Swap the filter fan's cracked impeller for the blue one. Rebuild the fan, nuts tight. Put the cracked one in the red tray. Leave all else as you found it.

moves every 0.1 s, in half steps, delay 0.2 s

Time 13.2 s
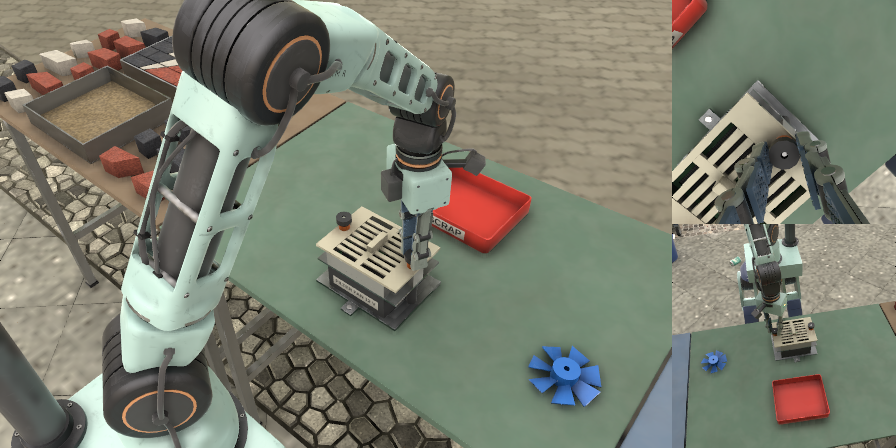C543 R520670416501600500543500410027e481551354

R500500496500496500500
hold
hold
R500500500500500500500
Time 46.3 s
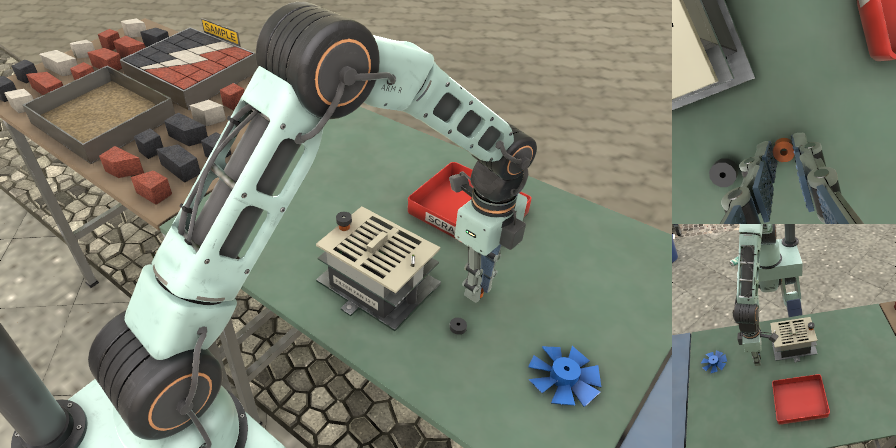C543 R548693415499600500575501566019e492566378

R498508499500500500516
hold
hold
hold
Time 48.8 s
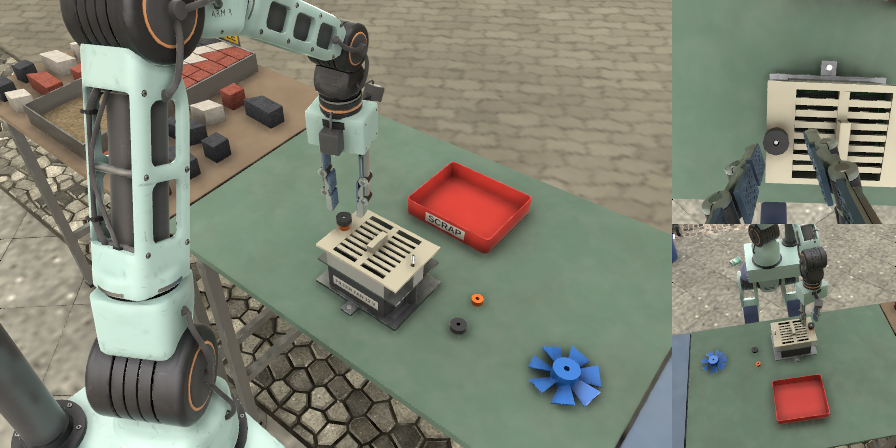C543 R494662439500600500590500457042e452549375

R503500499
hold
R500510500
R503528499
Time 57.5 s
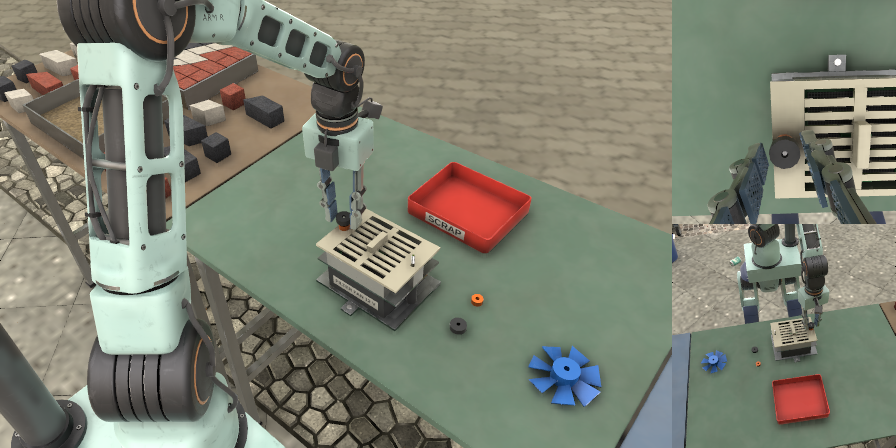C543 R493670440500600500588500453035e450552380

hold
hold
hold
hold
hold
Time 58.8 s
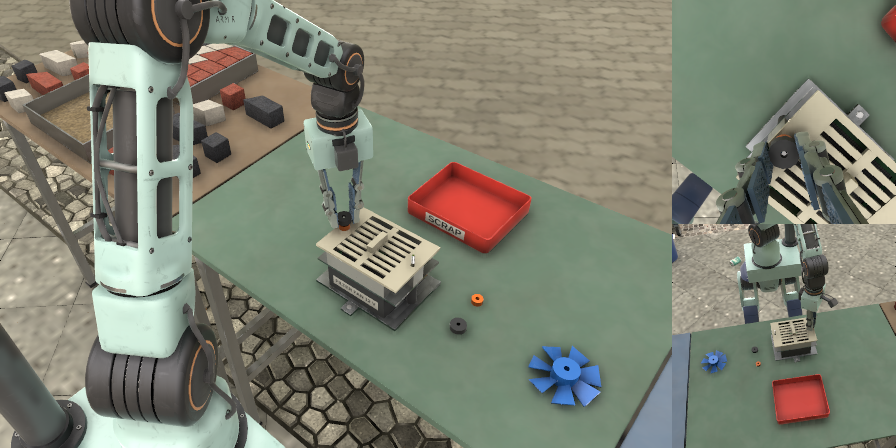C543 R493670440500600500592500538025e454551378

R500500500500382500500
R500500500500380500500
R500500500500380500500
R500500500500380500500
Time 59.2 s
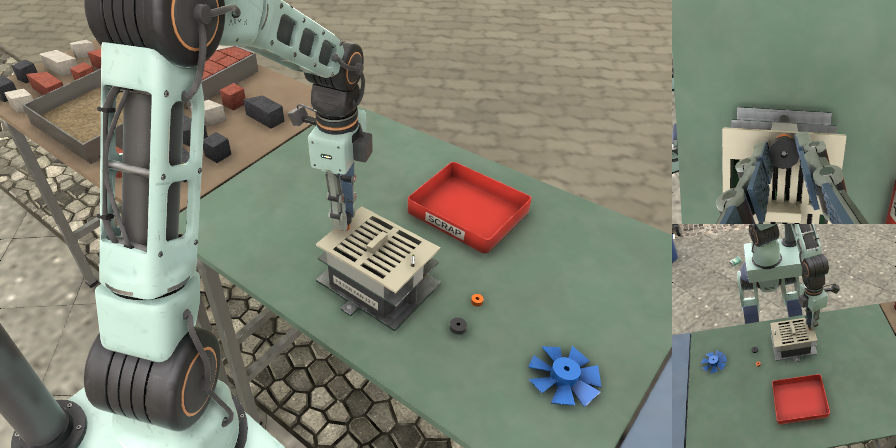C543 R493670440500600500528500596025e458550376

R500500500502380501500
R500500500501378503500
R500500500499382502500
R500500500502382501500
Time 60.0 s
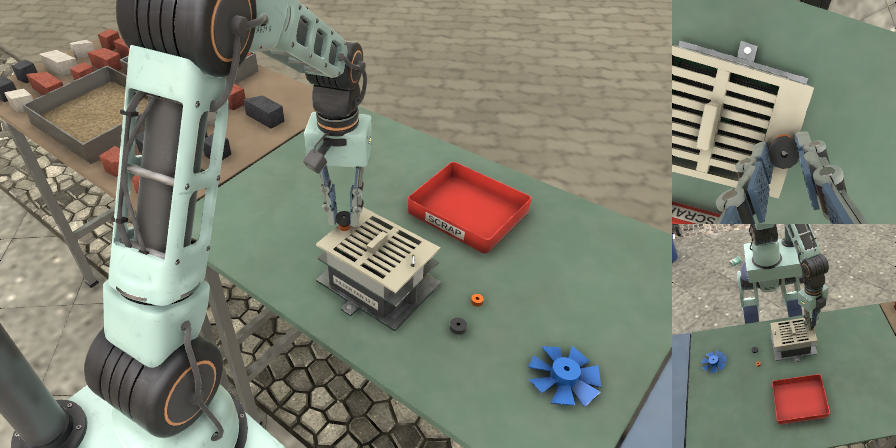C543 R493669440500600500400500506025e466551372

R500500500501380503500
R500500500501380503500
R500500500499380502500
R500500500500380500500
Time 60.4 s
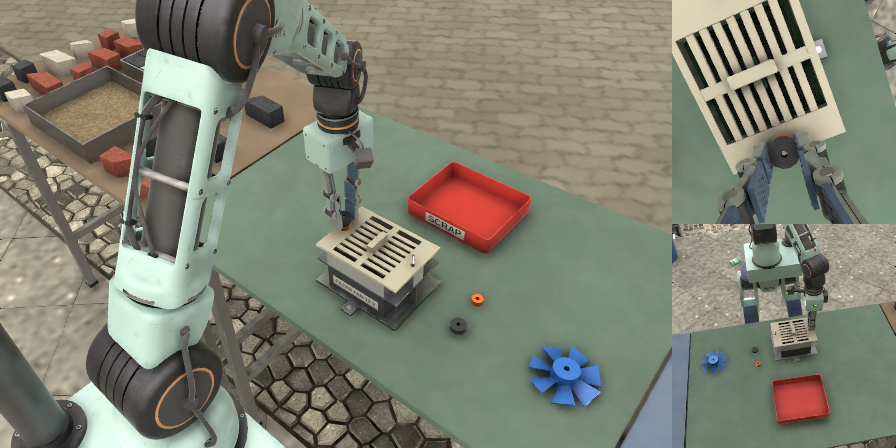C543 R493669440500600500434500425025e470551370

R501500498500382500500
R501500498499380502500
R501500498499380502500
R501500498502380501500
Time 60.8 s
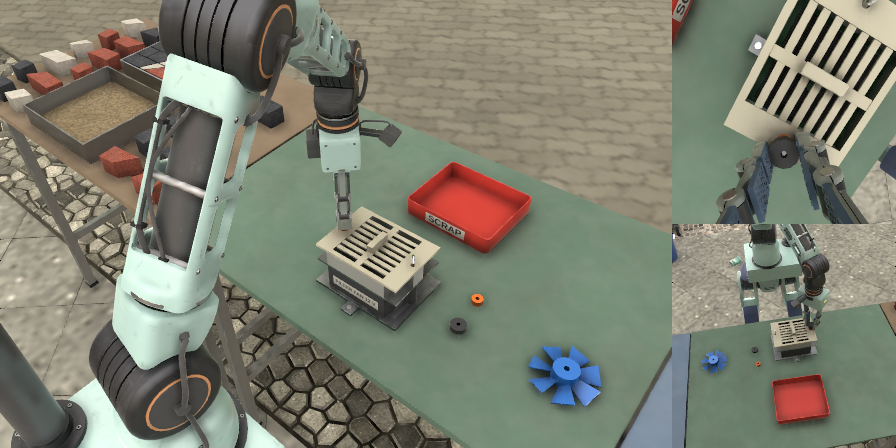C543 R493669440500600500517500401025e475552368

R501500498502400501500
R501500498499446502500
R501500498499484502500
hold
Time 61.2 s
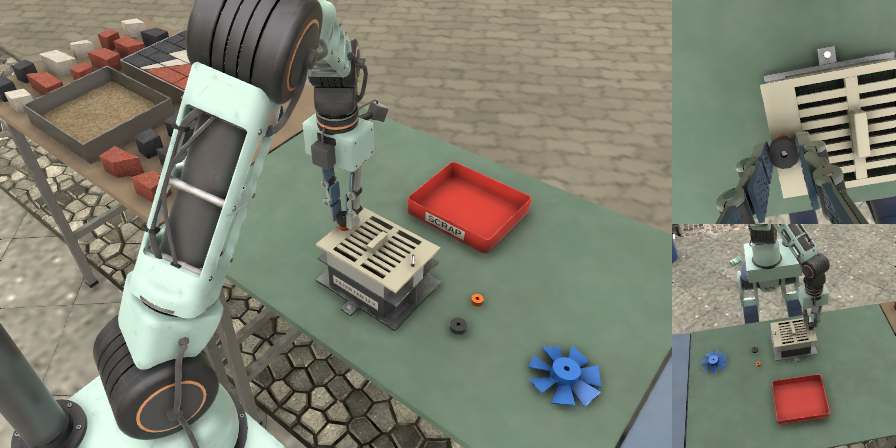C543 R492669440501600500585499447025e481554366

hold
R501500498500500500510
hold
hold
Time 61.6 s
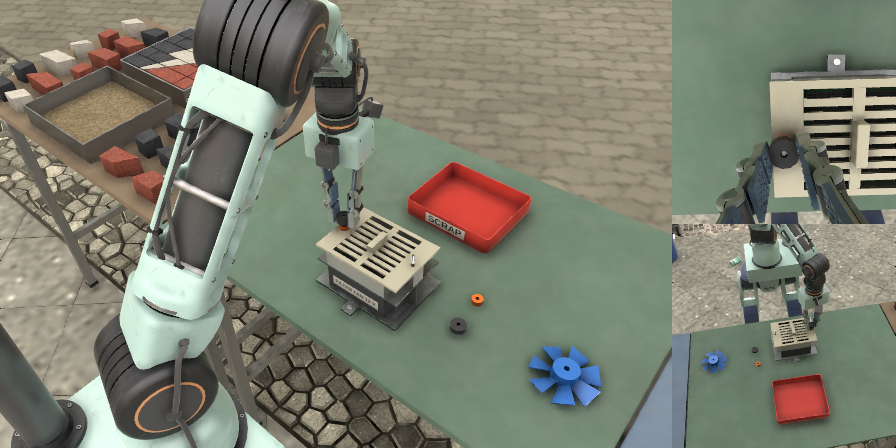C543 R492669440500600500589500454025e482554366

hold
R500500500500520500500
R500500500500566500500
R499500502500604500500
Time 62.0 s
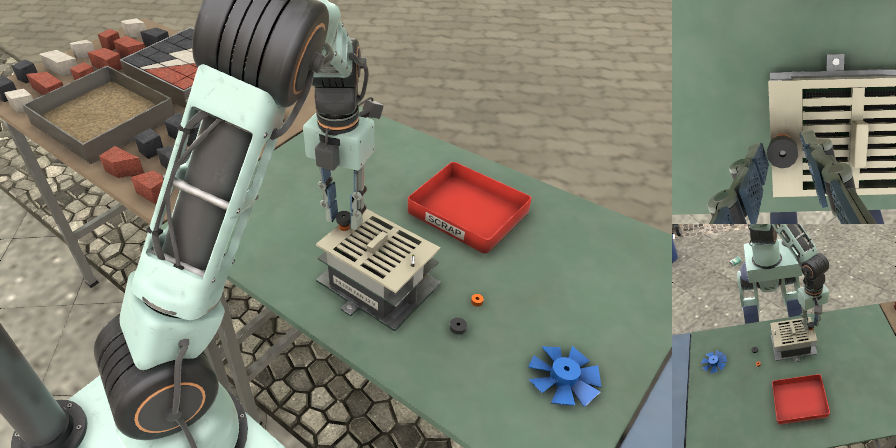C543 R493669440500600499589499454035e481554366

R500500500500616500500
R500500500500618500500
R500500500498618499500
R499500502498620499500
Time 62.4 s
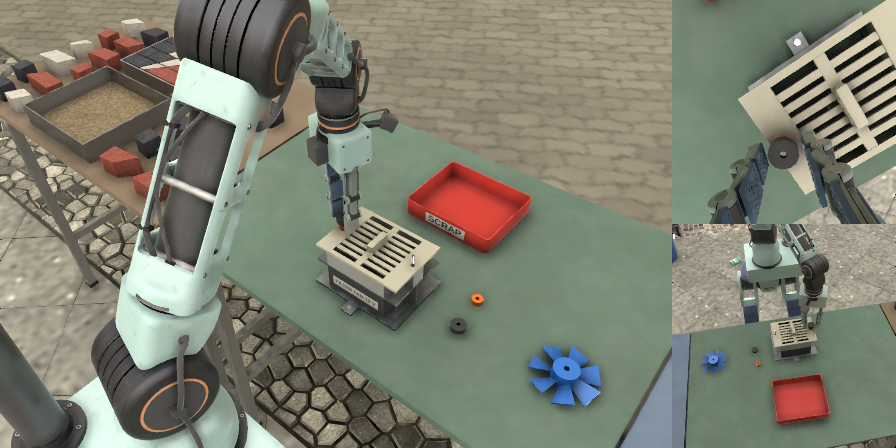C543 R493669440500600500542500409035e477552368

R499500502500618500500
R498500499500620500500
R501500498498620499500
R500500500498618499500
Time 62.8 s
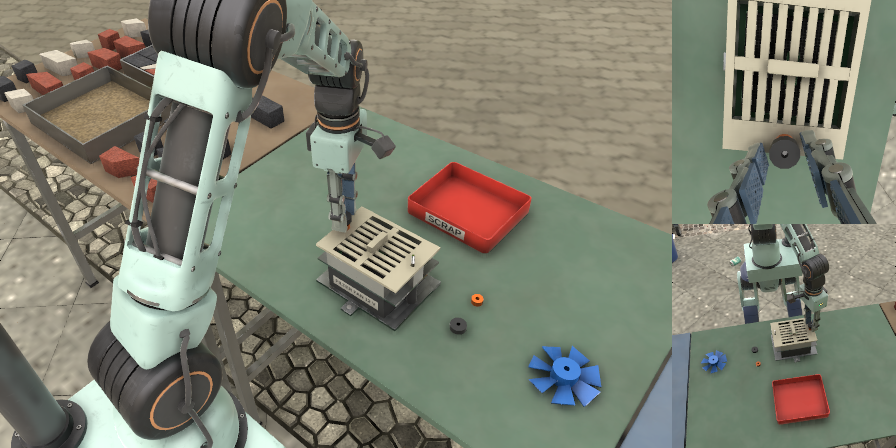C543 R493669440500600500456500410035e472551370

R500500500500618500500
R500500500500620500500
R500500500500620500500
R499500502498620499500
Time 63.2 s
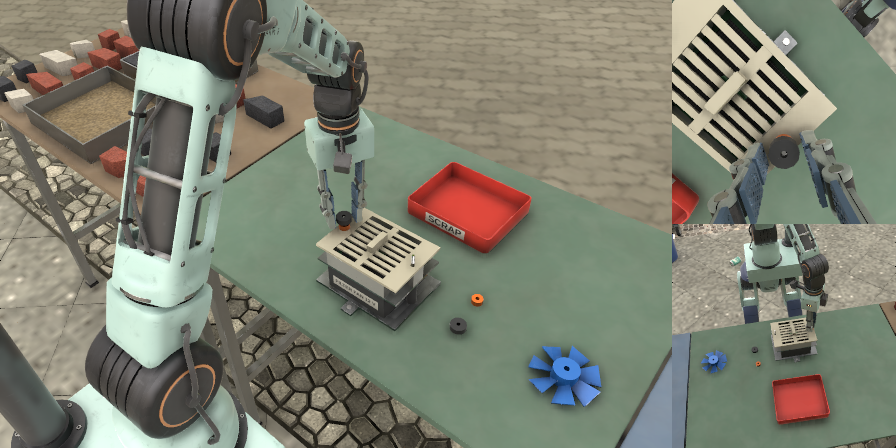C543 R493669440500600500402500479035e467551372

R500500500498618499500
R500500500500618500500
R500500500500620500500
R500500500500618500500
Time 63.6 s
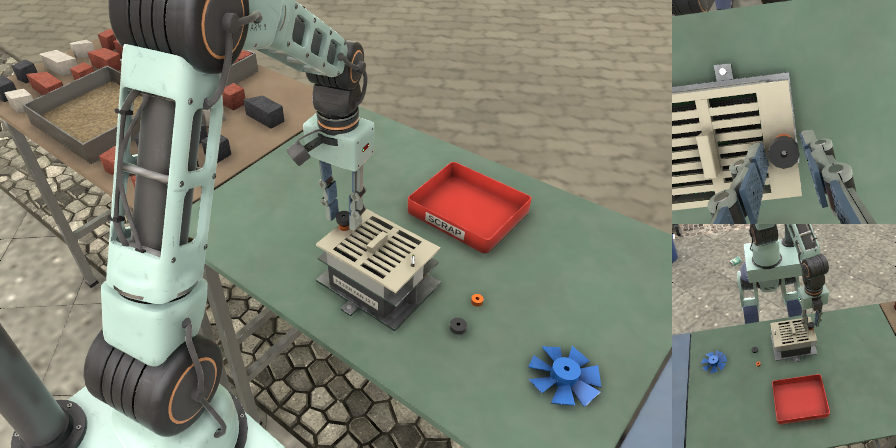C543 R493669440500600500423500563035e463550374

R500500500498618499500
R498500499500620500500
R499500502500620500500
R500500500500620500500
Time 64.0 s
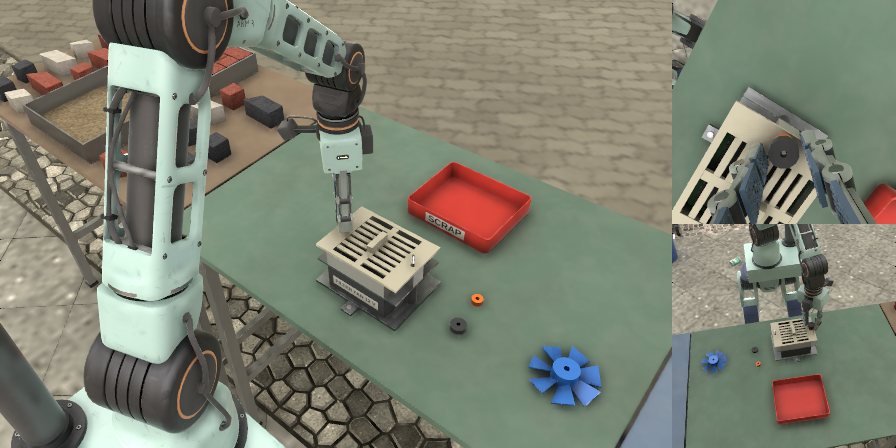C543 R493669440500600500501500600035e459550375

R500500500498620499500
R500500500498620499500
R499500502500620500500
R500500500500620500500
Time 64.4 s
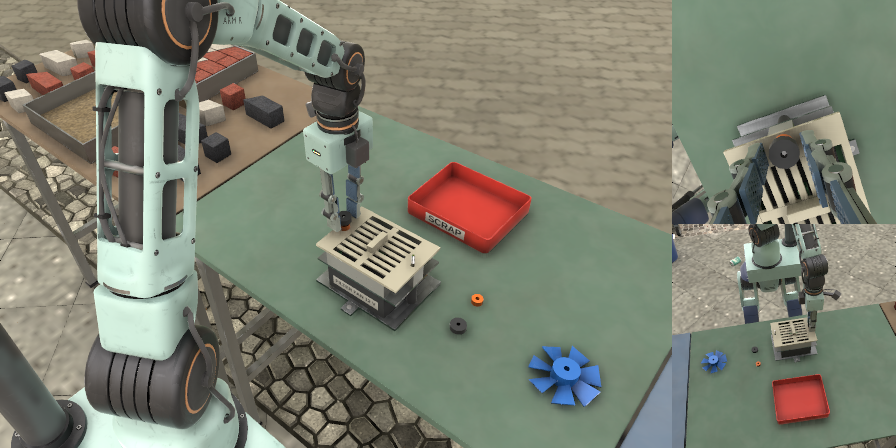C543 R493669439500600500579500562035e455551377

R500500500498618499500
R500500500498600499500
R500500500501554498500
R500500500501516498500
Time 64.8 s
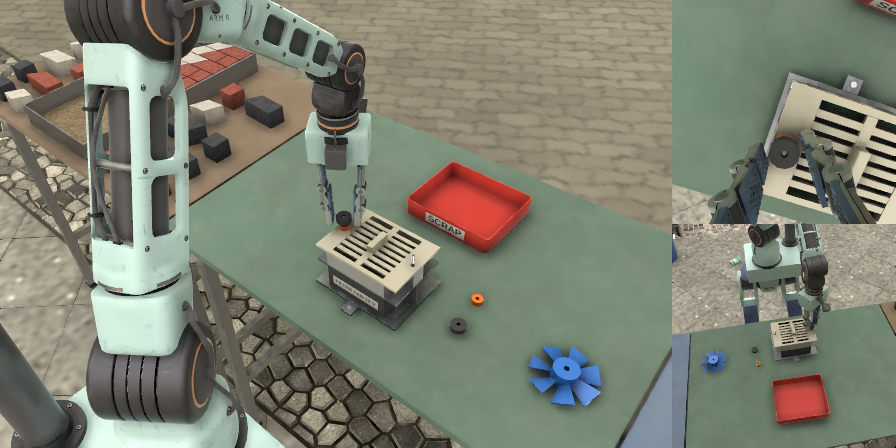C543 R493669440500600500597500476035e451552380

R500500500500502500500
hold
R501500498500500500482
hold
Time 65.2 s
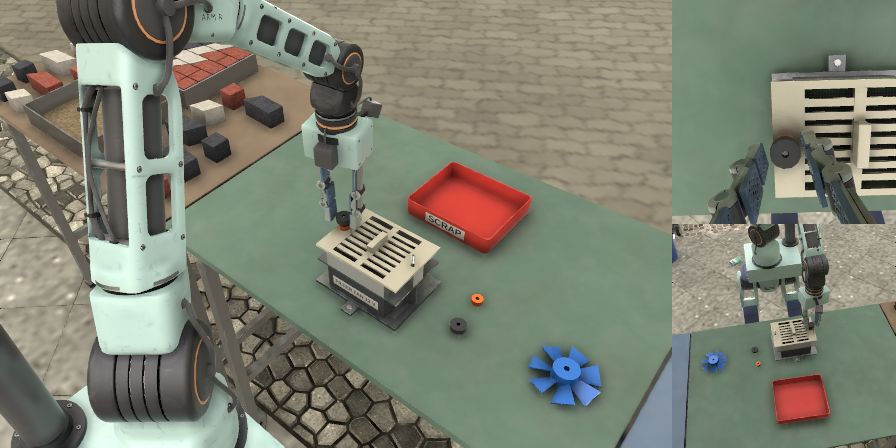C543 R493669440500600500589500453035e450552380

hold
hold
hold
hold
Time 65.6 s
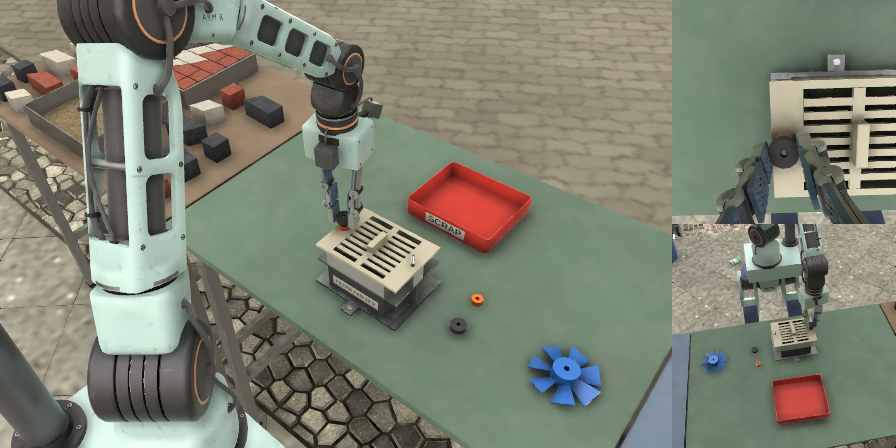C543 R493669439500600500588500453026e450552380

R499500502500480500500
R499500502500434500500
R499500502500398500500
R500500500500384500500
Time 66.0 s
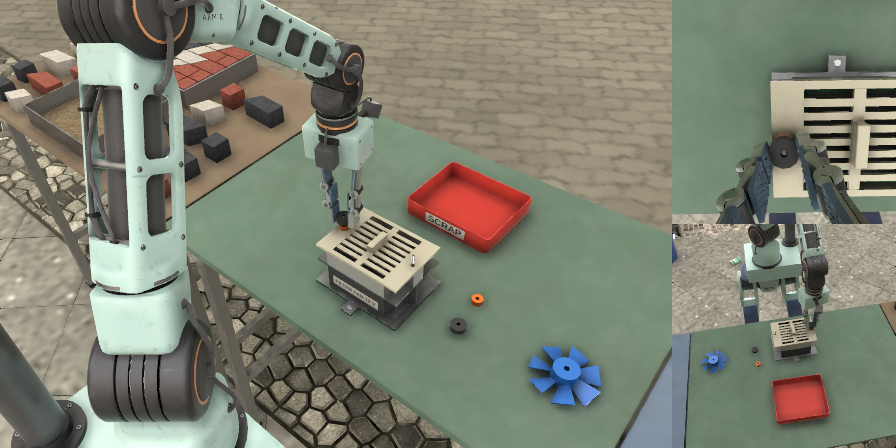C543 R493669439500600500591500458025e450552380

R500500500500380500490
R500500500500380500500
R500500500500380500500
R500500500500380500500
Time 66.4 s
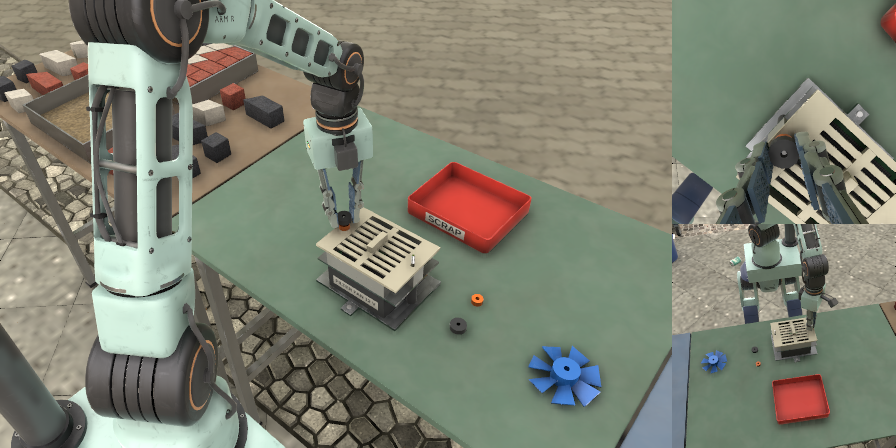C543 R493669439500600500592500538025e454551378

R500500500500380500500
R500500500500380500500
R500500500499382502500
R500500500499380502500
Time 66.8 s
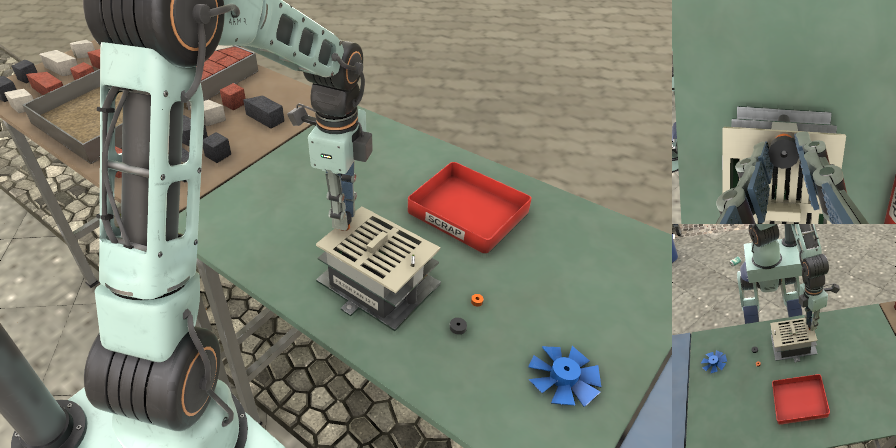C543 R493669440501600500527500596025e458550376

R500500500499380502500
R500500500499380502500
R500500500499380502500
R500500500499380502500
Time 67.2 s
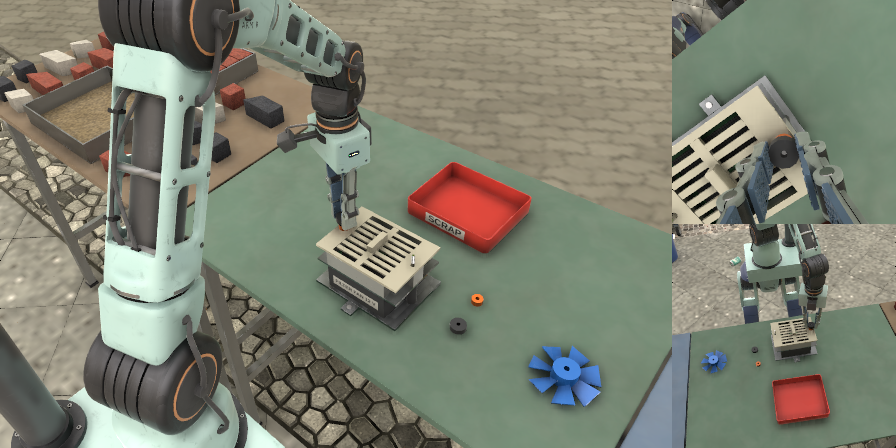C543 R493669440500600500442500582025e462550374

R500500500501380503500
R500500500501380503500
R500500500501380503500
R500500500501380503500
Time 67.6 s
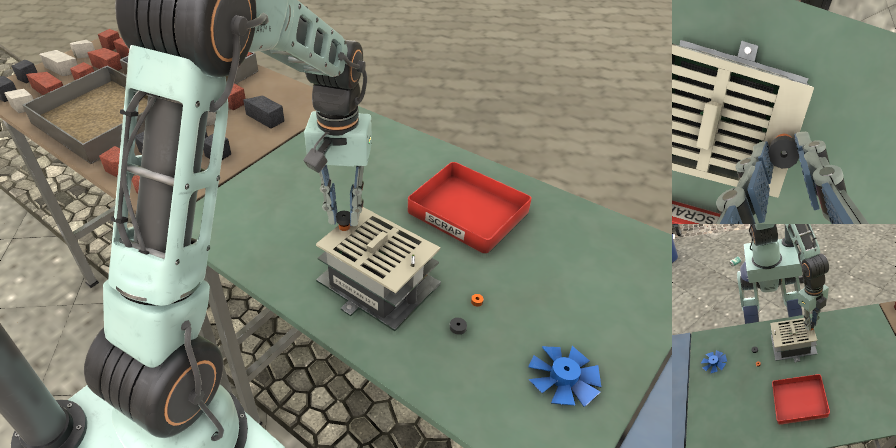C543 R493669440500600500400500505025e466551372

R501500498499380502500
R501500498499382502500
R501500498501380503500
R501500498499380502500
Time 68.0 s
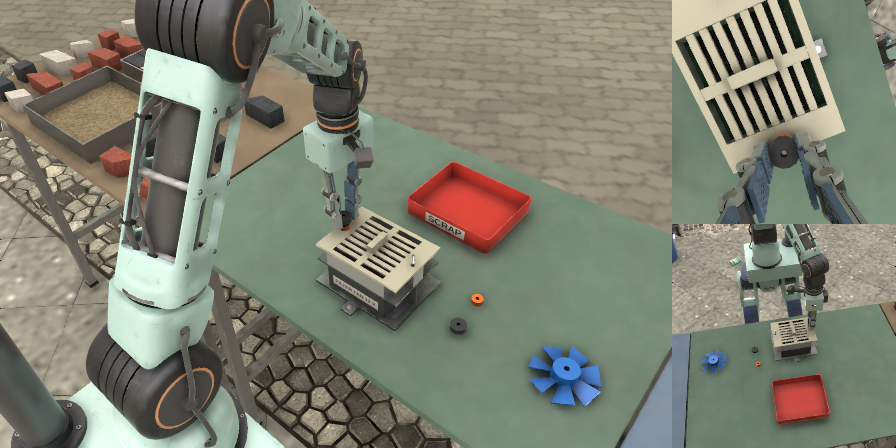C543 R493669440500600500433500425025e470551370

R501500498500380500500
R501500498500380500500
R501500498500380500500
R501500498500380500500
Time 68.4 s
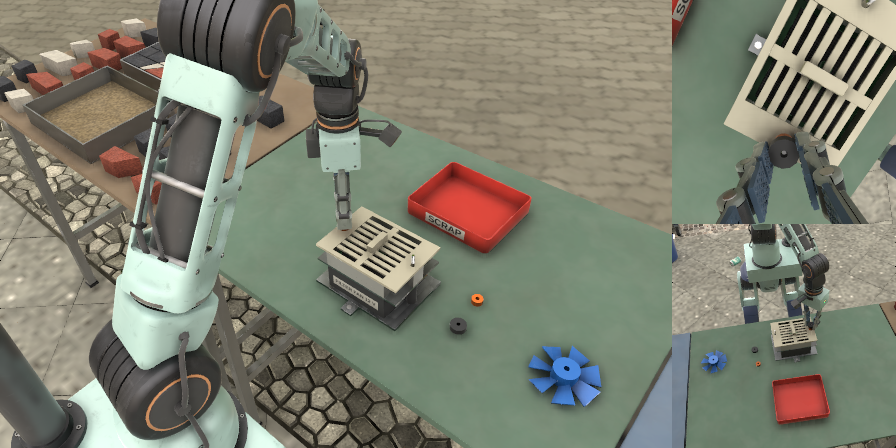C543 R492669440500600500517500401025e475552368

R501500498499398502500
R501500498499446502500
R501500498500484500500
hold
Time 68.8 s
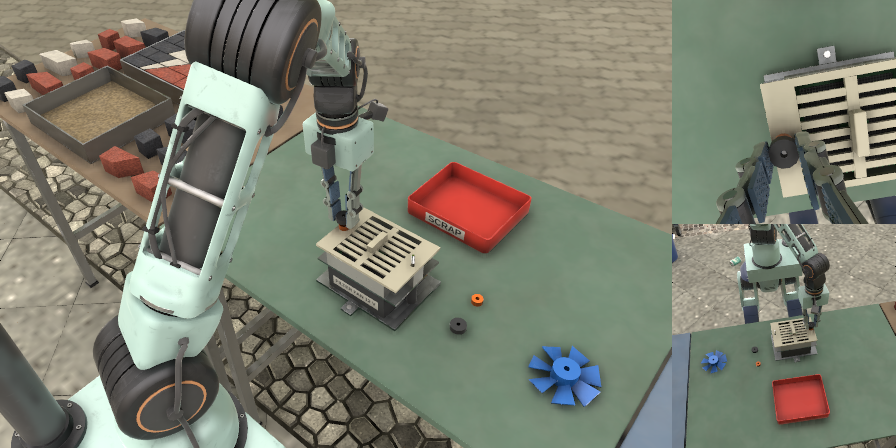C543 R492669440500600500585499447025e481554366

hold
R501500498500502500510
hold
hold
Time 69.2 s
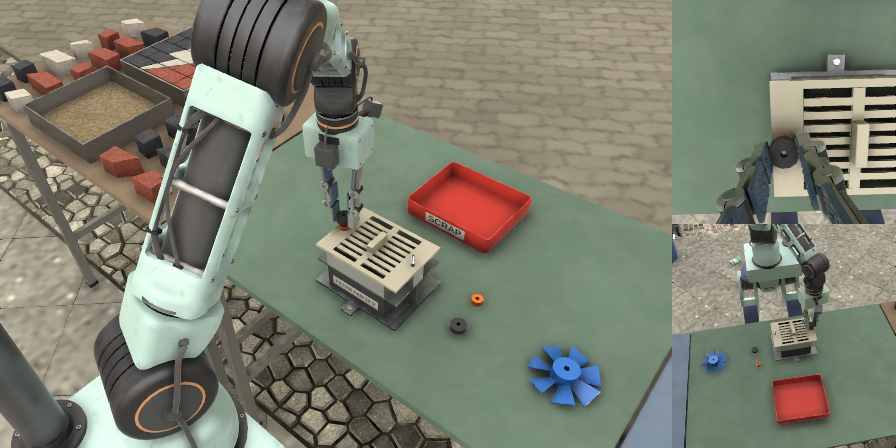C543 R492669440501600500589499454025e481554366

hold
R499500502500518500500
R500500500500564500500
R500500500500602500500
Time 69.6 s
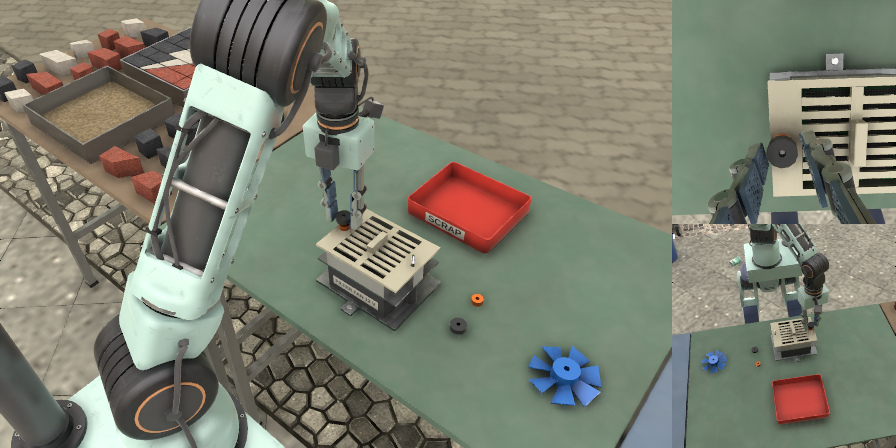C543 R493669439500600500588499452035e481554366

R500500500500618500500
R499500502500620500500
R499500502500618500500
R500500500498618499500
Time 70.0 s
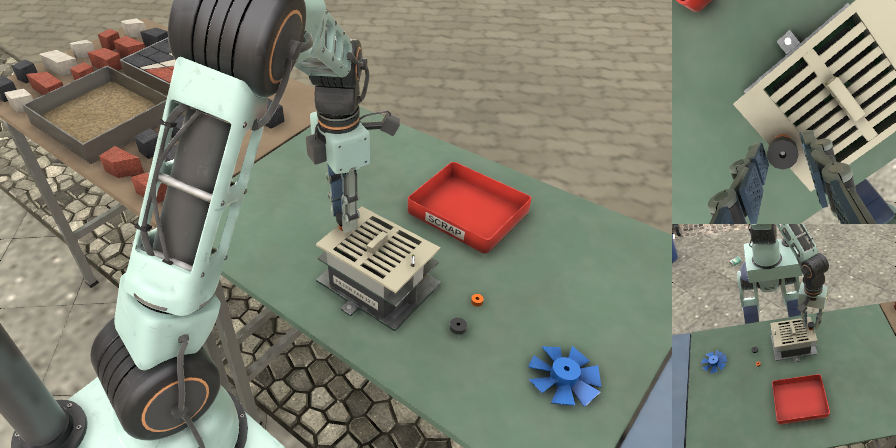C543 R493669440500600500531500405035e477552368

R500500500498620499500
R500500500500618500500
R500500500500618500500
R500500500500620500500
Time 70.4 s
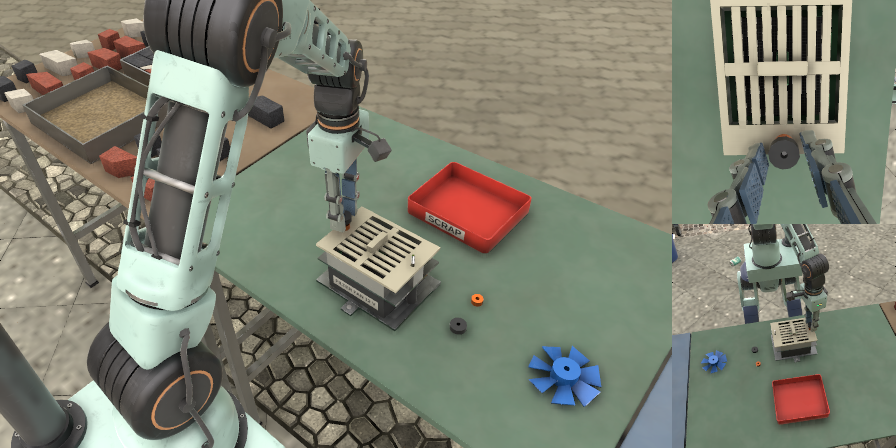C543 R493669440500600500445500416035e472551370

R499500502498620499500
R498500499498620499500
R500500500500618500500
R500500500500618500500
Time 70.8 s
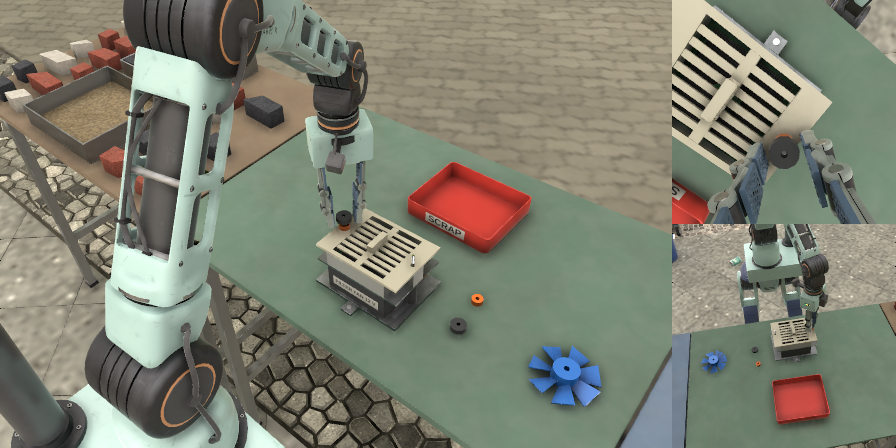C543 R493669440500600500400500491035e467551372

R500500500500620500500
R500500500500618500500
R500500500500620500500
R500500500498620499500
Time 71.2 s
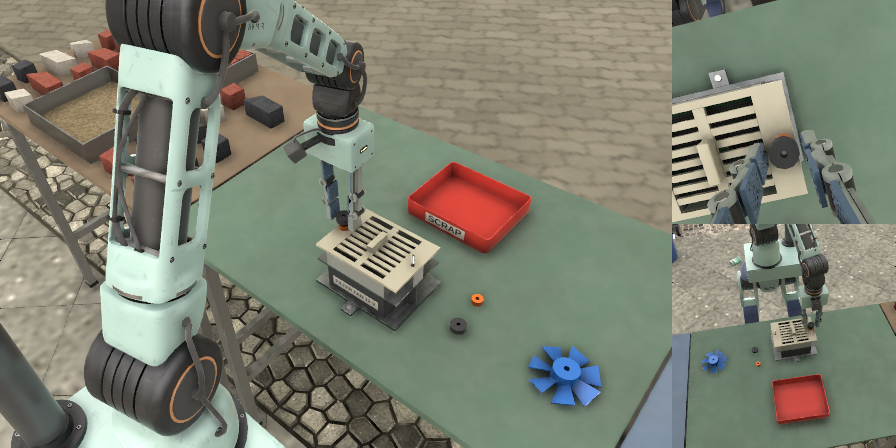C543 R493669440500600501430500572035e463550373

R500500500498620499500
R499500502500618500500
R500500500500620500500
R500500500500620500500
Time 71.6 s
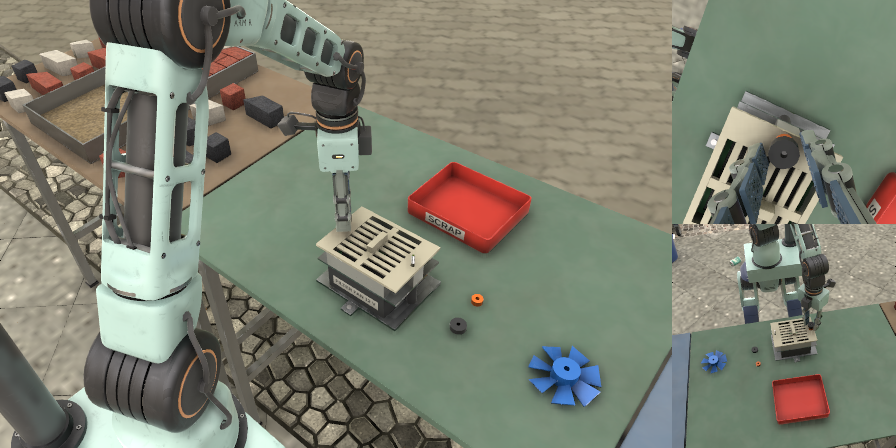C543 R493669440500600500513500599035e459550375

R500500500500620500500
R500500500500618500500
R500500500498618499500
R500500500498620499500
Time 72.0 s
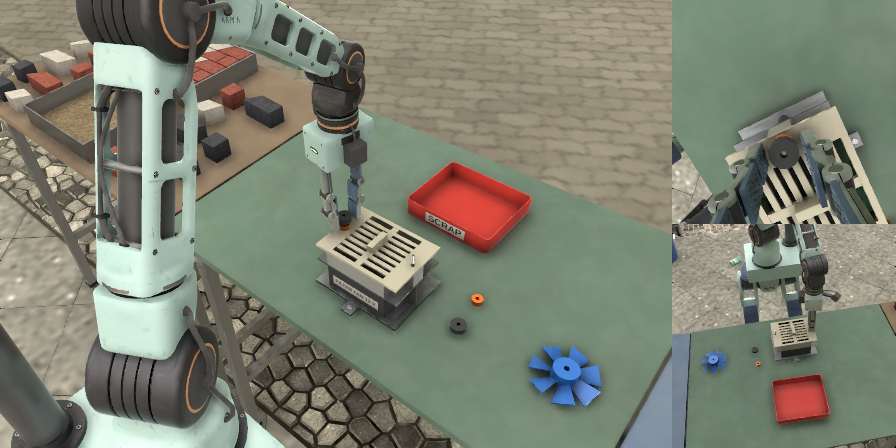C543 R493669440500600500585500552035e455551377

R500500500501618498500
R498500499501600498500
R498500499500556500500
hold
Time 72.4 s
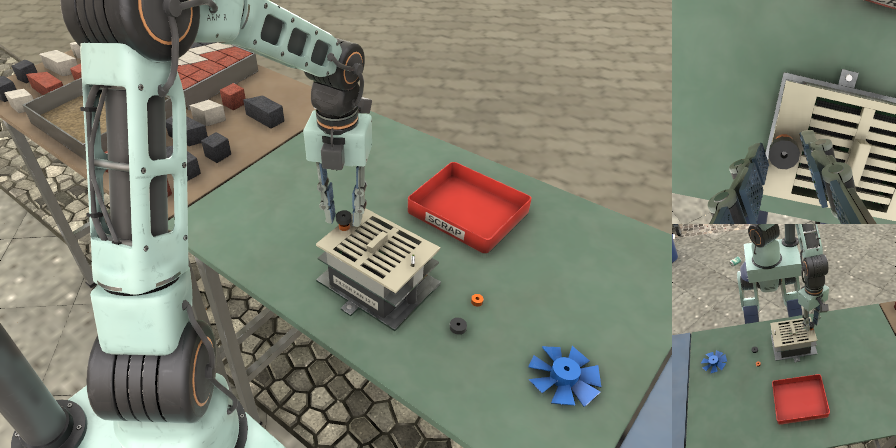C543 R493669440500600500595500468035e451551379

R502500501500502500500
hold
hold
R500498500500500500482
hold
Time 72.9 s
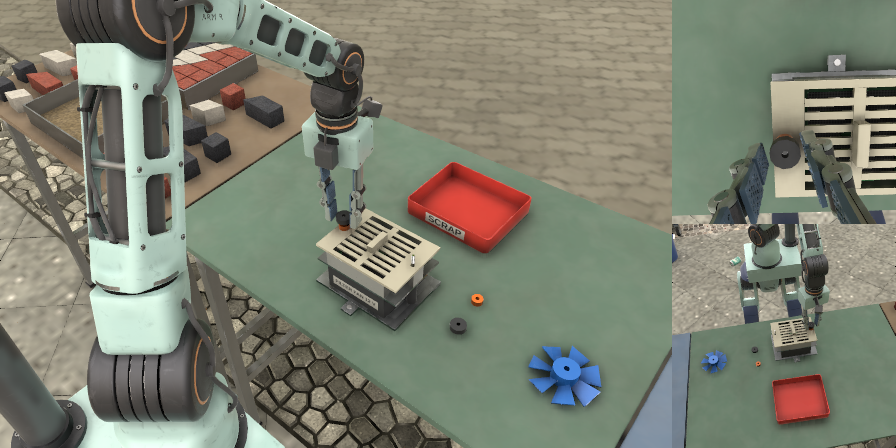C543 R493669440500600500588500453035e450552380

R500500500
hold
hold
hold
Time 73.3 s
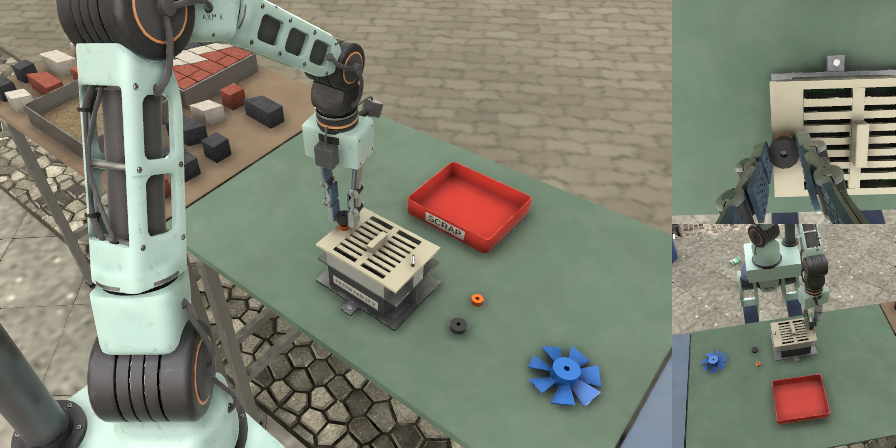C543 R493669440500600500588500453025e450552380

R500500500500480500500
R500500500500436500500
R500500500500400500500
R500502500500386500500
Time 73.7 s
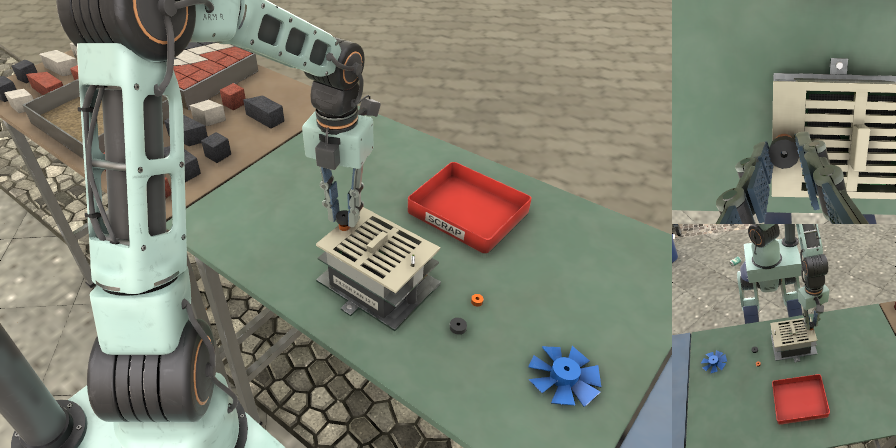C543 R493669440500600500593500464025e450552380

R500502500500382500500
R500502500500384500500
R500502500500384500500
R500502500500384500500
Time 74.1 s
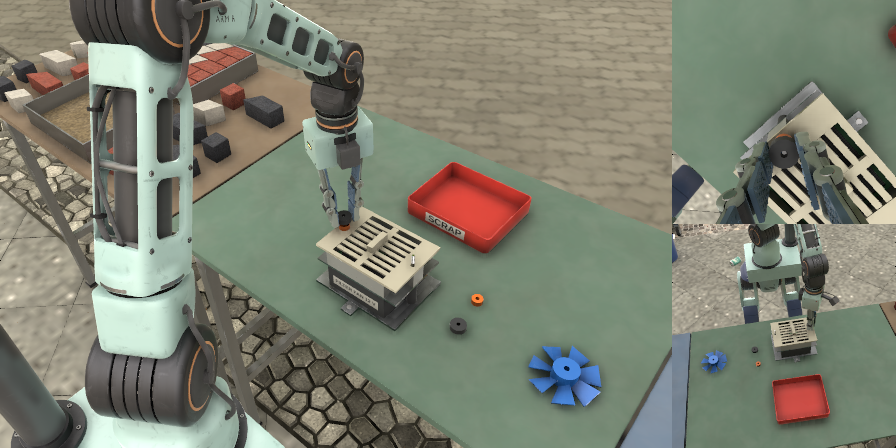C543 R493669440500600500588500547025e454551378

R500502500500384500500
R500502500500384500500
R500502500500382500500
R500502500500384500500
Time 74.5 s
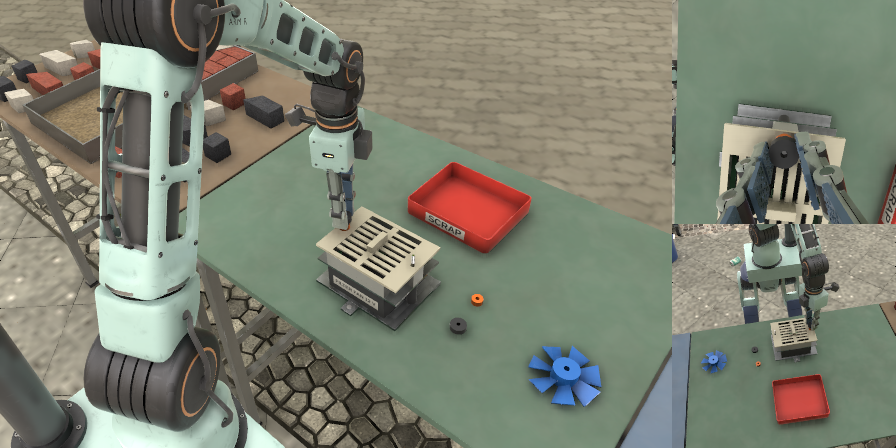C543 R493669440501600500521500598025e458550376

R500502500500384500500
R500502500499382502500
R500502500501382503500
R500502500502382501500
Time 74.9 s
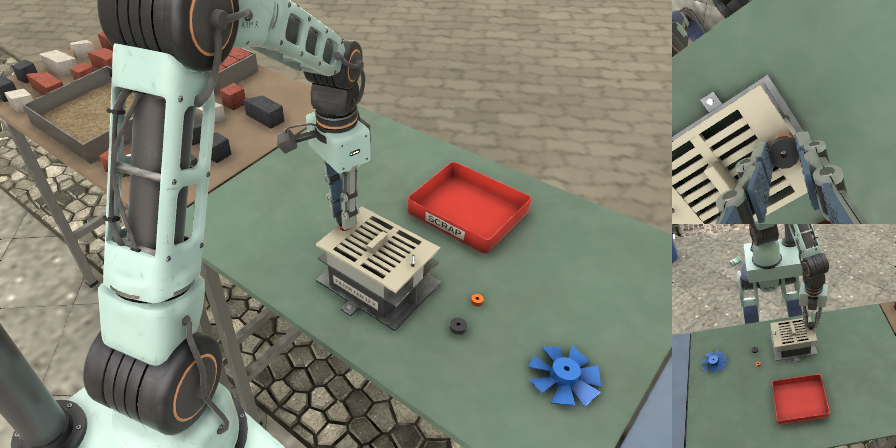C543 R493669440501600500439500579025e461550374

R500502500500384500500
R500502500499384502500
R500502500501382503500
R500502500501382503500
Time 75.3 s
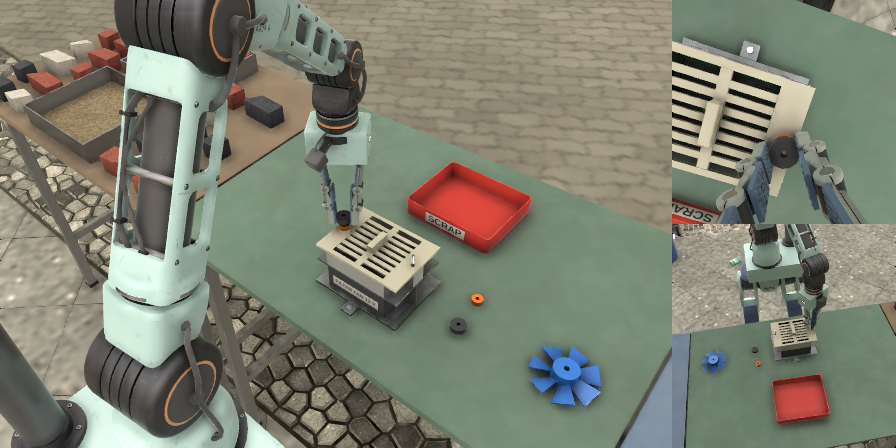C543 R493669440500600500400500503025e465550372

R500502500499384502500
R500502500500384500500
R500502500501382503500
R500502500499384502500
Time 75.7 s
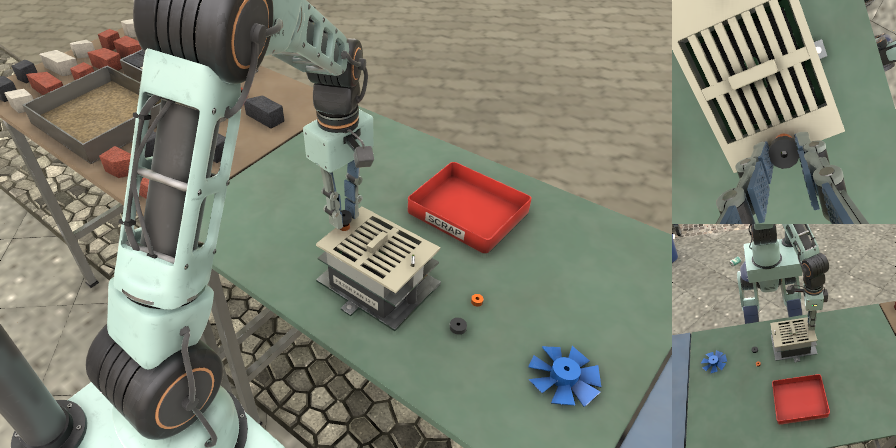C543 R493669440500600500434500425025e469551370

R500502500500384500500
R501500498500382500500
R501500498500382500500
R501498498502382501500
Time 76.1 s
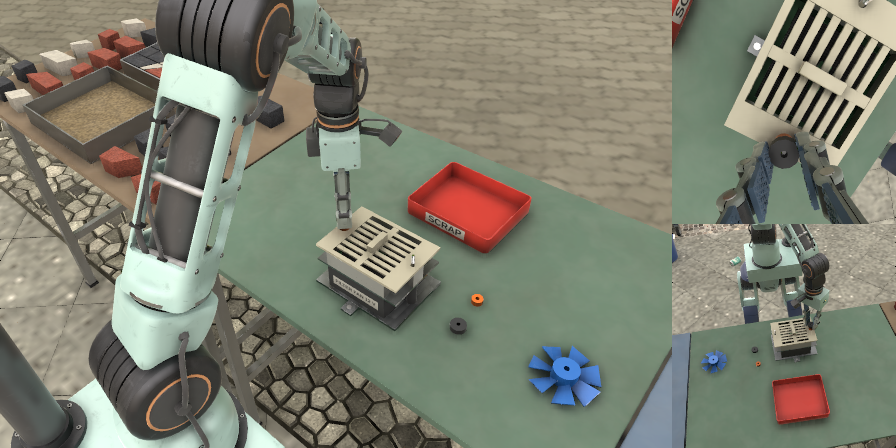C543 R493669440500600500515500401025e474552369

R501496498501384503500
R501496498499384502500
R501496498500400500500e543514481
R502496496502448501500
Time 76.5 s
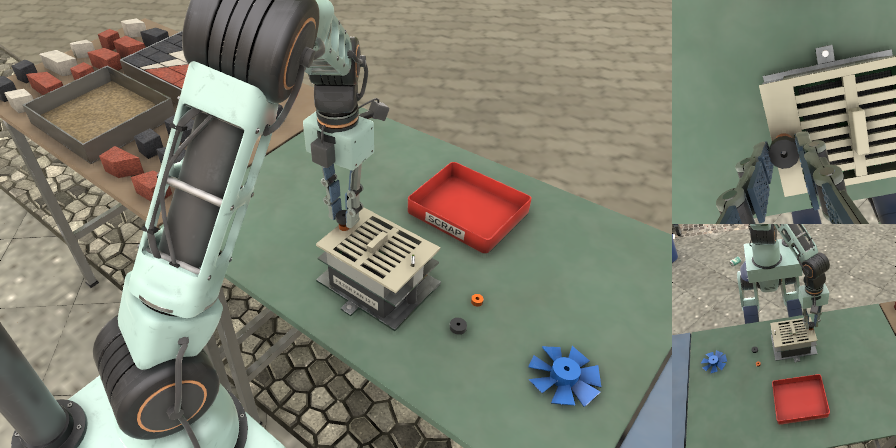C543 R492669440500600499586499449025e479553366

hold
R501498498
R501500498498500499500
hold
